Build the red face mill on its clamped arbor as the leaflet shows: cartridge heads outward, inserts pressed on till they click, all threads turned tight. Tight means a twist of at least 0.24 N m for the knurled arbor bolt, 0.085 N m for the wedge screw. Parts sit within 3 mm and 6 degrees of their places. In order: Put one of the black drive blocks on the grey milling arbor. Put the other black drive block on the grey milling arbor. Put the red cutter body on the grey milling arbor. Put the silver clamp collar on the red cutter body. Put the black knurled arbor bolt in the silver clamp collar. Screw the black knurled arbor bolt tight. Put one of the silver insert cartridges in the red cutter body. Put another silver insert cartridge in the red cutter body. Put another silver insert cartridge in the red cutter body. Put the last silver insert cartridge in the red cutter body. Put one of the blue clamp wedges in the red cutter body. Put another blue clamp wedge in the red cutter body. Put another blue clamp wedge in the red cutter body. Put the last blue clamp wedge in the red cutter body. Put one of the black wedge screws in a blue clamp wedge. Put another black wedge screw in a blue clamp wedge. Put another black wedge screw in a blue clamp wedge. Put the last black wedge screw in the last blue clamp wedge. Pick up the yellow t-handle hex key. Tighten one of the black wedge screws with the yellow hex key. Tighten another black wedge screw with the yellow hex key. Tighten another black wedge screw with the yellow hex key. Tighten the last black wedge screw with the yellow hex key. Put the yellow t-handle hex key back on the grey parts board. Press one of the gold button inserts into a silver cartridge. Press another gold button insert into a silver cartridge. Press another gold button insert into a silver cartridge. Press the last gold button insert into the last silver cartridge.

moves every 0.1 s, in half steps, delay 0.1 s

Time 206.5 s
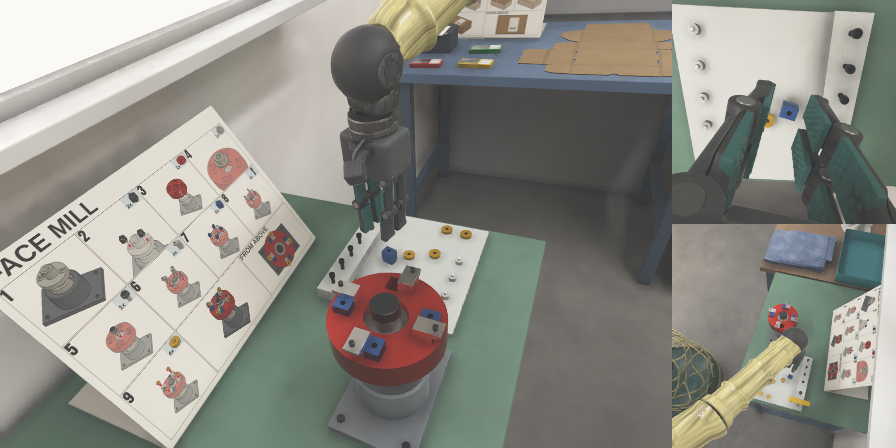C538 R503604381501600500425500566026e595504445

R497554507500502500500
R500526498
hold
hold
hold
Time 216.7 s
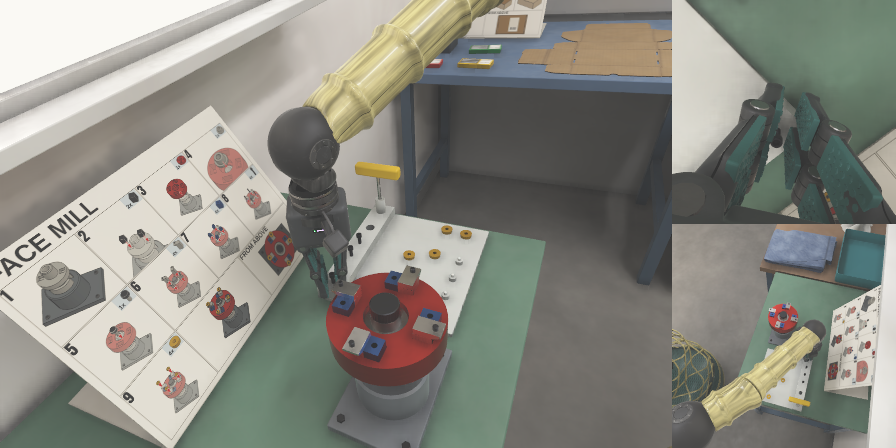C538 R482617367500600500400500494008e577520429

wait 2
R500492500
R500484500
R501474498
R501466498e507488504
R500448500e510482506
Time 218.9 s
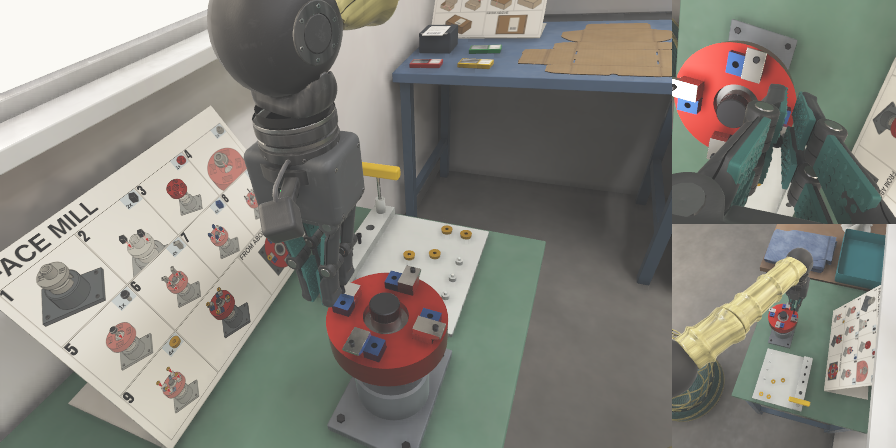C538 R487577326500600500411500545008e576494403

R502500500500500500500
hold
hold
hold
hold
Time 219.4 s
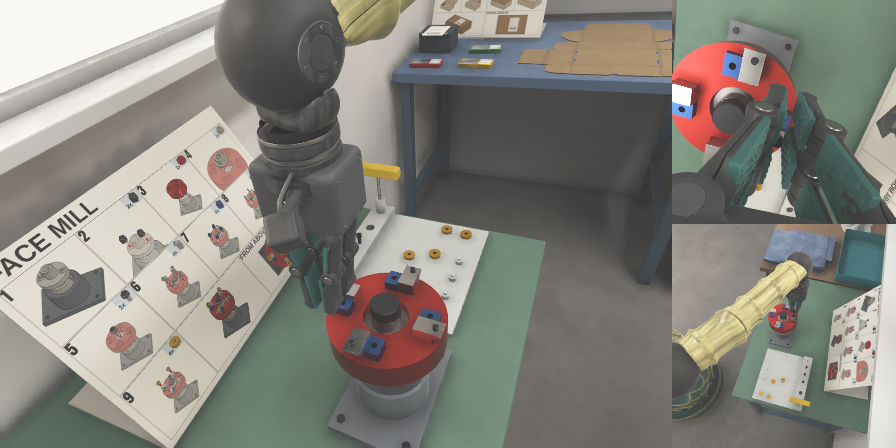C538 R488577326500600500411500545008e576494403

hold
hold
R500498498503500505500
R500498498505500511500
hold
hold
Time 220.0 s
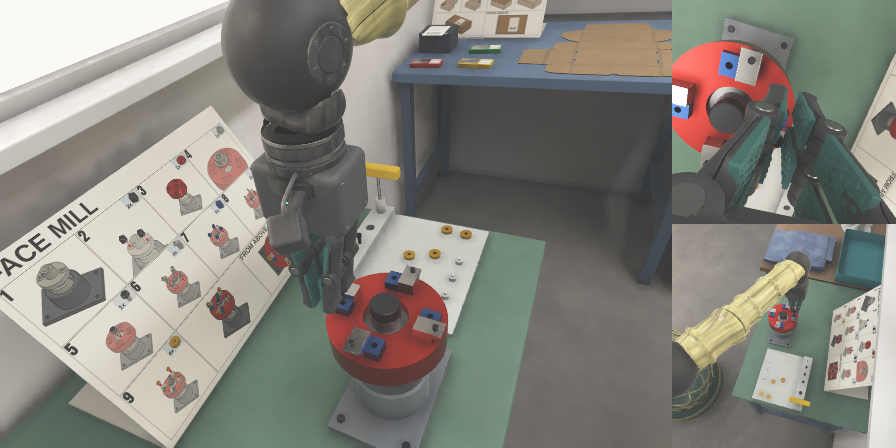C538 R488577326495600502411494545008e577491403

hold
hold
hold
hold
hold
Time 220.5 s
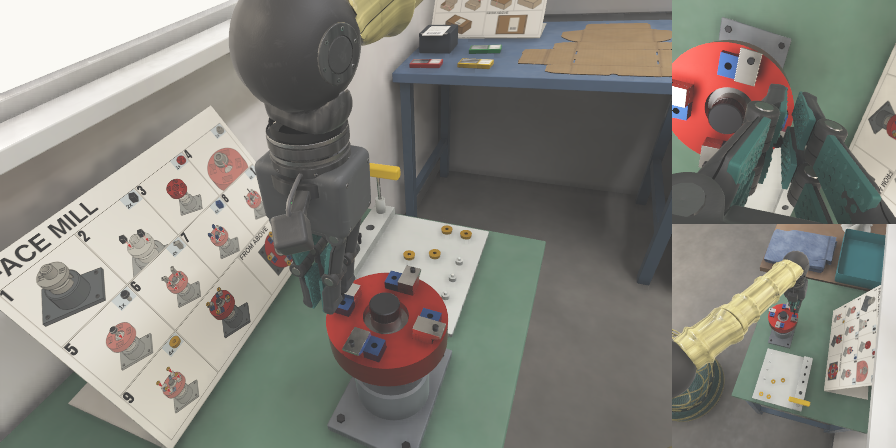C538 R487577326495600502411495545008e577491403

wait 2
R500504500
R500508500
R500510500
R500510500
R500510498
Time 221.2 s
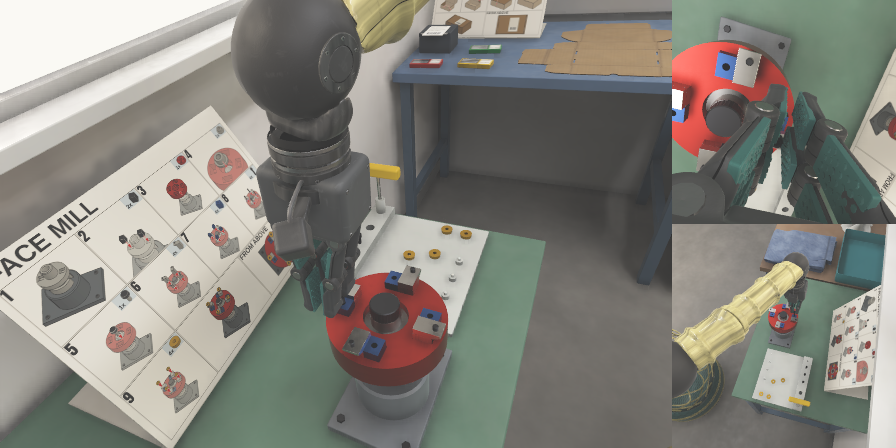C538 R487579326495600502411495545008e577492403

R500510498
R500510500
R502510500
R502510500
R500510500
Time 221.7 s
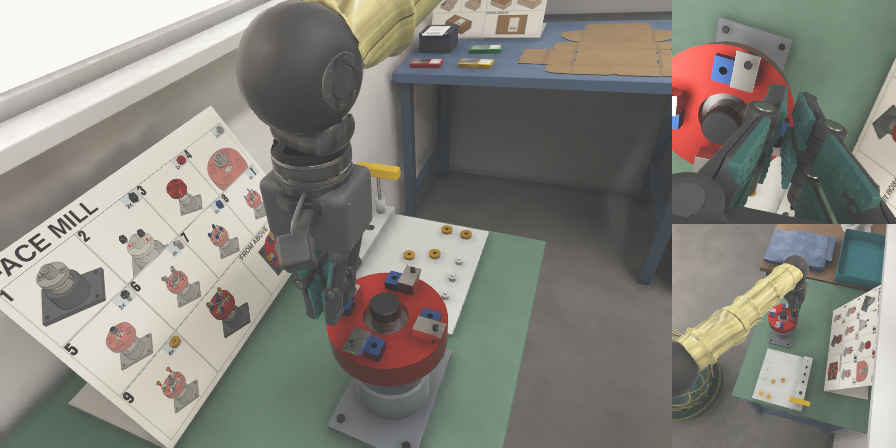C538 R487582326495600502411494545008e576493403

R500510500
R500508500
R500508500
R500510500
R502510500e497508503
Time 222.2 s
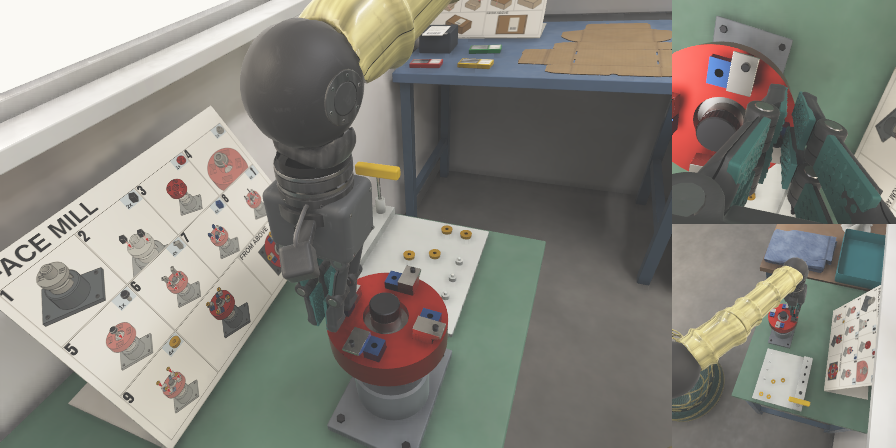C538 R487585326495600502411495545008e576494403

Re499506502
R500500500
hold
hold
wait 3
R500500500500500500510
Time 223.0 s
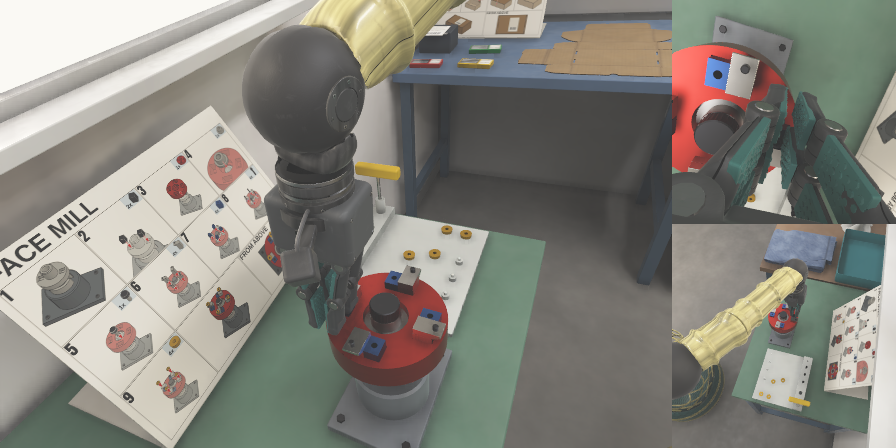C538 R487585326495600502411495545008e576495403

R500500500500500500508
hold
hold
hold
hold
R500468500
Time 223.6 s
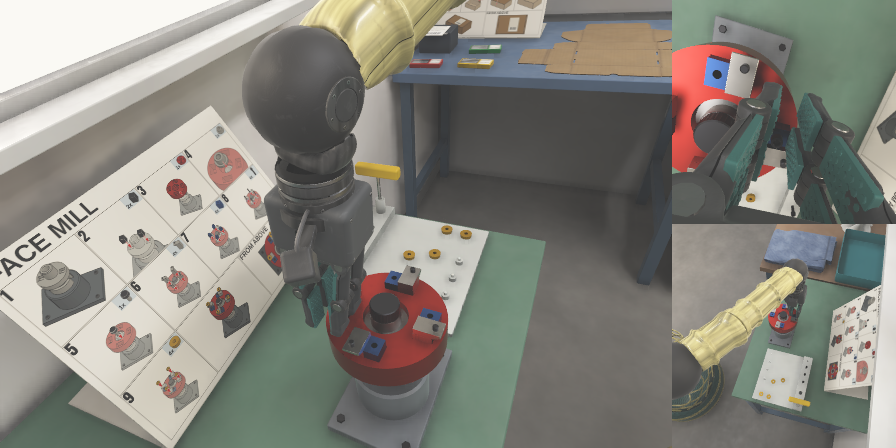C538 R487585326495600502411495545016e576495403

R500442508500502500500
R497454542500512500500
R493492578500524498500
R488518597497528497500e514508552
R488528599497528497500e513516555
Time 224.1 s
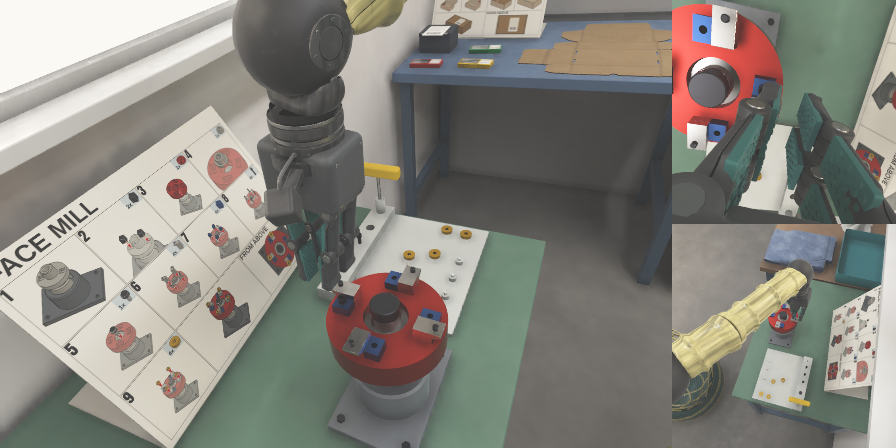C538 R485580343497600502420497560016e580491410

R490528599500528498500e514518552
R492528596500528498500e513518548
R490532599500530498500e513518546
R490536597498528499500e512520542
R493552584498524499500e507528537
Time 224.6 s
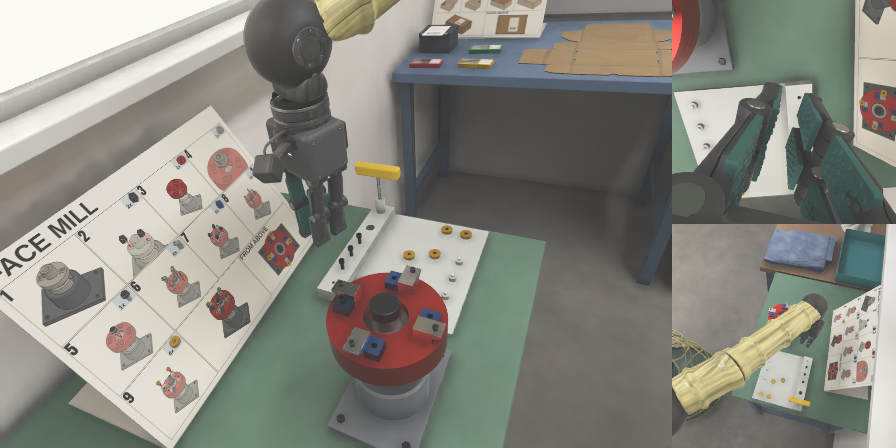C538 R482589369499600500438499579016e584496424

R494568563500520498500e498536527
R495584540e490540517
R497588515500504500500e483540506
R501574504e486534503
R500552500e489524498
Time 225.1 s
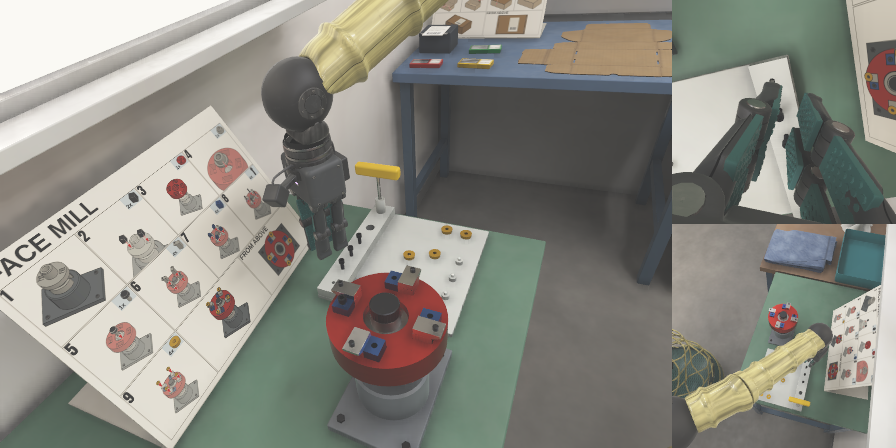C538 R481609377500600500445500583016e581507428

R502528500e493512497
Re498504500
hold
R500498498500500500503
hold
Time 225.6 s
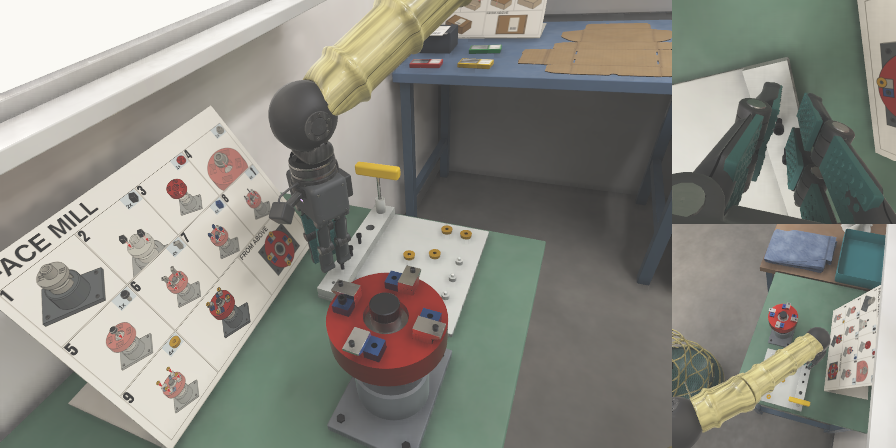C538 R481612377500600500445500583019e581508428

hold
hold
R500510500
R498520500
R498522500
R500516500
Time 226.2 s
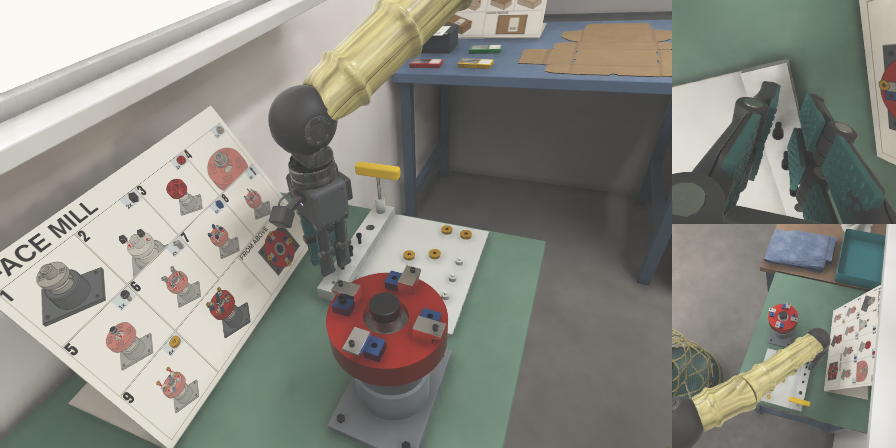C538 R481616377500600500445500583019e580510427

R502508500
hold
hold
R500500500500500500480
hold
